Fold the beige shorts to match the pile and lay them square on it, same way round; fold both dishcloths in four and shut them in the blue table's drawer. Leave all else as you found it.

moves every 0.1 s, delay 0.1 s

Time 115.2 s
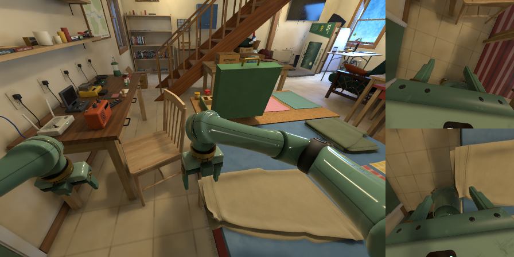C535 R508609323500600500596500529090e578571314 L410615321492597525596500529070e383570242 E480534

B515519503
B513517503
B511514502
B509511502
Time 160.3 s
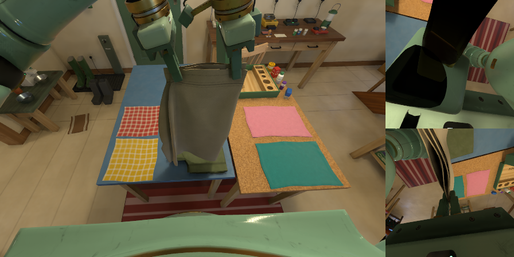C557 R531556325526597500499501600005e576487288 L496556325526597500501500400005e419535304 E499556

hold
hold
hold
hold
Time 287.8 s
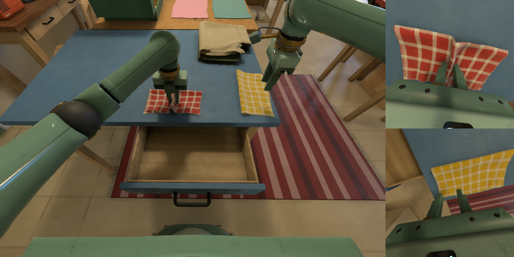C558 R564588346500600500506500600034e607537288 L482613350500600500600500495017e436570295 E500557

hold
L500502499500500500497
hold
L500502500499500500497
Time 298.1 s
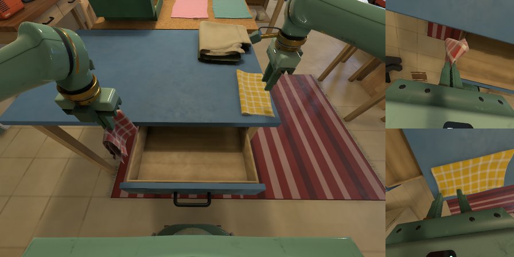C558 R564588346500600500506500600034e607537288 L441593303491600500600509500003e382552273 E500557

L496527496500500510500e508511505
L498526497501500510500e510511507
L503524498500500512500
L508522499500500513500
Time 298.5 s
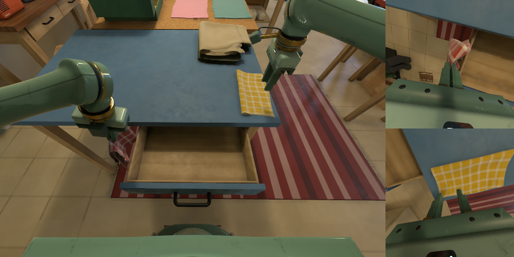C558 R564588346500600500506500600034e607537288 L440605302474597499597526500003e387556277 E500557

L514517500501500513500e528491528
L518514500501500512500e533484531
L520513500500500511500e537487529
L521514499500500510500e539490525
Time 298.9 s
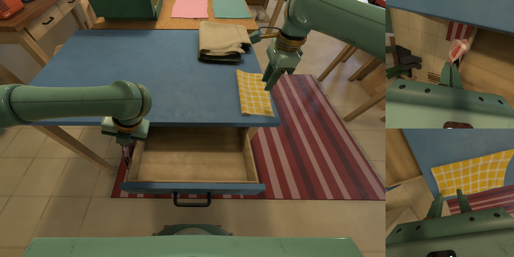C558 R564588346500600500506500600034e607537288 L448612302456590500590544501003e401552289 E500557

L520515499500500510500e539495521
L519516499500500509500e539498517
L519517499500500508500e540499514
L519517500500500508500
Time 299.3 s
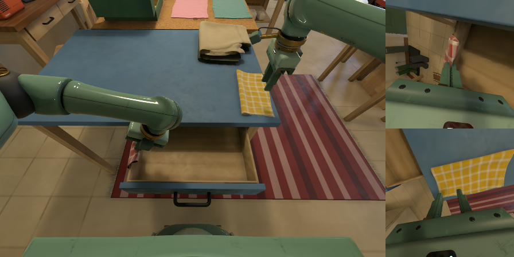C558 R564588346500600500506500600034e607537288 L456620302443582500582557501003e419550298 E500557

L520516500500501508500
L520516499500501508500
L520517499500500506500
L521517499500500505500
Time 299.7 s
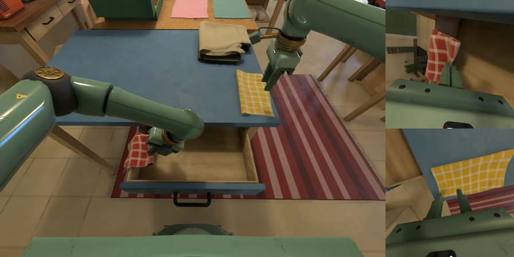C558 R564588346500600500506500600034e607537288 L465628302434575499575566500003e436555300 E500557

L522515500501500505500
L523514500501501504500e531515494
L523513500500501503500e528516493
L524511499e526513492
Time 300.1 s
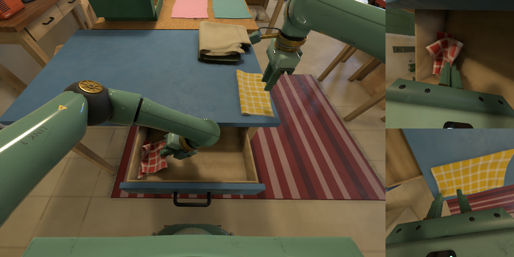C558 R564588346500600500506500600034e607537288 L475634302429570499570571500003e451561297 E500557

L520507499e521509493
L515504500501500500500e515505495
L507502499e509503497
L502500499e502501499
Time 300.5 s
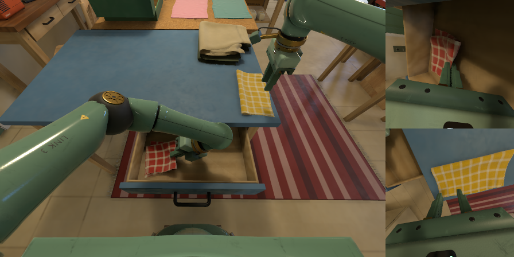C558 R564588346500600500506500600034e607537288 L482637302428570500570572501003e458564295 E500557

hold
hold
hold
L500499500500500501521
hold
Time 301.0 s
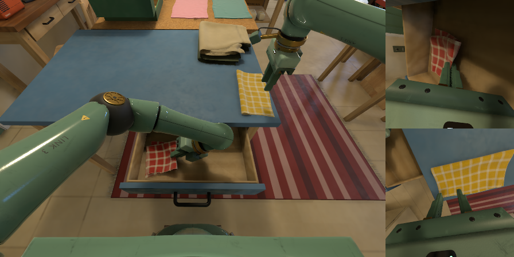C558 R564588346500600500506500600034e607537288 L482637302428570500570572501012e458564295 E500557

hold
hold
hold
hold
L504499499
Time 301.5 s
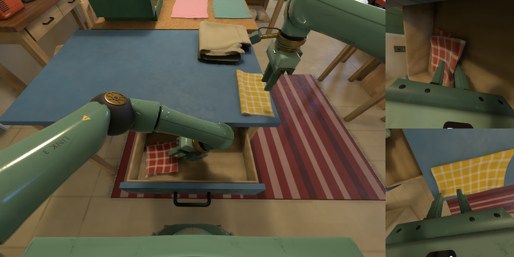C558 R564588346500600500506500600034e607537288 L482637302428569500569572501024e458564295 E500557

L508499500
L513496500
L516493499500500499500
L515489499500500497500
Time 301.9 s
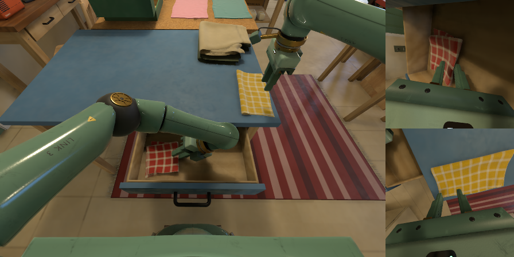C558 R564588346500600500506500600034e607537288 L487635302428570500570572501024e463563294 E500557

L512486500500500495500
L509484500500500494500
L506483500500500495500
L504486499500500496500
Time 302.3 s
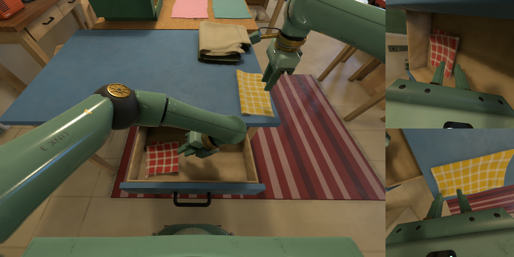C558 R564588346500600500506500600034e607537288 L492629302434575500575566500024e462557296 E500557

L503489499
L501494500500500499500e497499501
hold
hold
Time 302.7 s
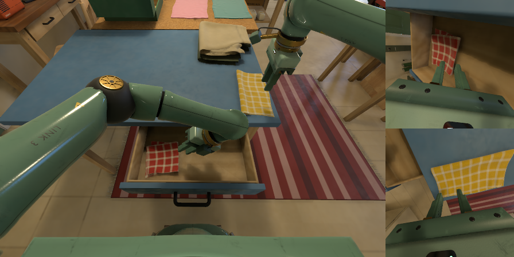C558 R564588346500600500506500600034e607537288 L492626302436577500577564500024e461556297 E500557

hold
R500501504500500500516 L498492499500500497500
R500504509 L495484499500500493500
R500508514 L488477500500500490500e468477511
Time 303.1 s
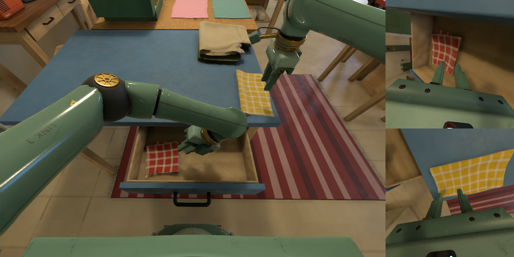C558 R564590348500600500506500600050e606538289 L491622302440580500580560500024e456553299 E500557

R501511517501499500500 L481471499500500488500e457472511
R501512517 L477470497499499487500
R500512516 L474473496499499487500
R500511514 L470476495499500487500
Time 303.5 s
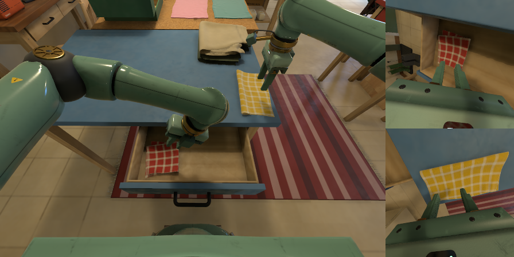C558 R564595355500600500505500600050e600541292 L482610301457590500590543500024e435543302 E500557

R501511512 L468477494500500488500e442494491
R501511511 L466479493500499489500e444497486
R500511510500499500500 L465483492499499490500e444498481
R500511509 L464486492499500490500e444502474
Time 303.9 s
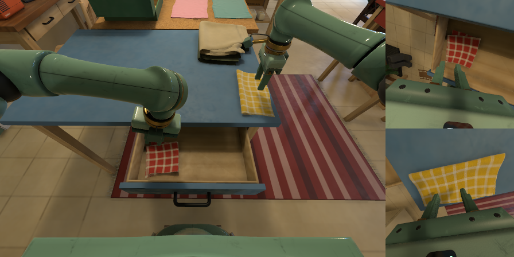C558 R565600360500600499504501600050e595544295 L467601299474597501597526501024e409541295 E500557

R500511507 L463488491499500489500e444506467
R500512505 L462491490499500490500
R500513503 L462494489500500492500
R500513503501500500500 L462495489500500492500e457506454
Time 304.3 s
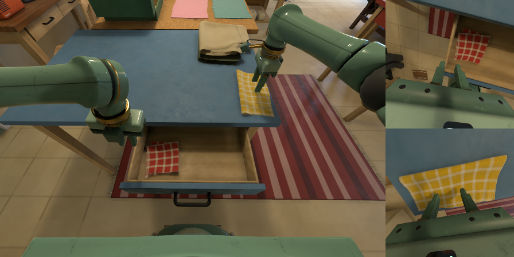C558 R565606363500600499504501600050e591547296 L451597295490599501599510500024e386543279 E500557

R501512502 L464496489499499492500e461507451
R500509501 L470497490499499494500
R500507500 L478499493500500496500
L489500497
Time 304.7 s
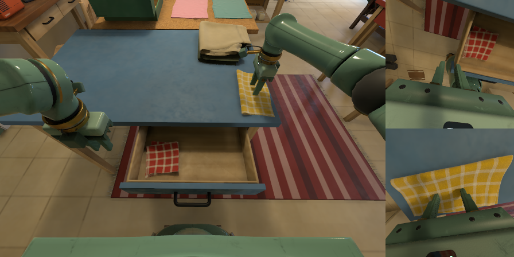C558 R565610364500600500504500600050e590549296 L437596291500600500600500500024e372545260 E500557

hold
L500499499
hold
R500500500
R500502500
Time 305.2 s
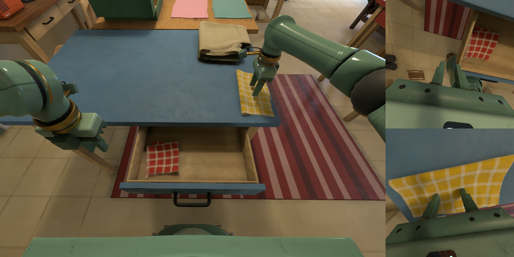C558 R565611364500600500504500600050e590550296 L437596290500600500600500501024e371544259 E500557

R500504499
R501505499
R501505499
hold
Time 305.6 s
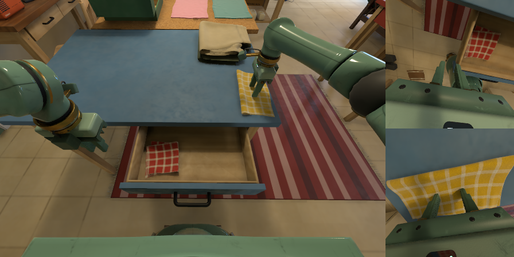C558 R565613364500600500504500600050e590551296 L437596290500600500600500501024e371544259 E500557

hold
R500501500
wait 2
R500501499500499500497
hold
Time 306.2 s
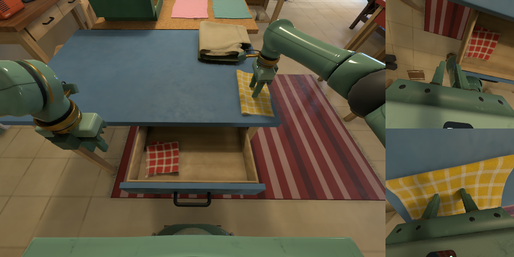C558 R565613364500600500504500600049e590551296 L437596291500600500600500501024e371545259 E500557

R500501500500500500497
hold
R500501499500500500497
hold
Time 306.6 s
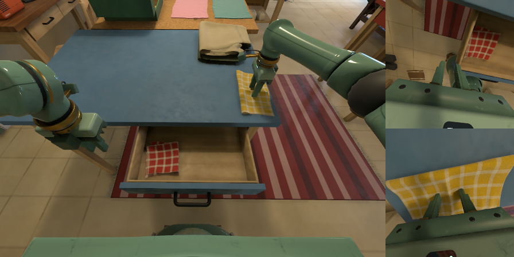C558 R565613364500600500503500600041e590551296 L437596291500600500600500501024e371545259 E500557

R500502499500500500497
hold
R500501500500500500497
hold
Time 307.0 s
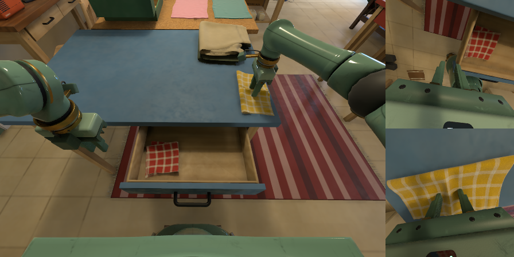C558 R565613364500600500503500600036e590551296 L437596291500600500600500501024e372545259 E500557

R500502499500500500497
hold
R501501499500500500497
hold
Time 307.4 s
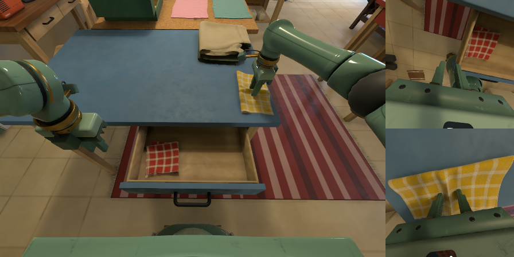C558 R565613364500600500503500600030e590551296 L437596291500600500600500501024e371545259 E500557

R500502500500500500497
hold
R500501499500500500497
hold
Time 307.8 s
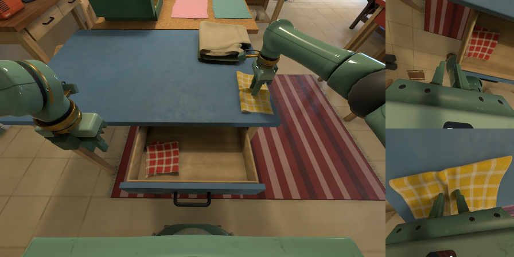C558 R565613364500600500503500600024e590551296 L437596291500600500600500501024e371545259 E500557

R501502500500500500497
hold
R500501499500500500497
hold
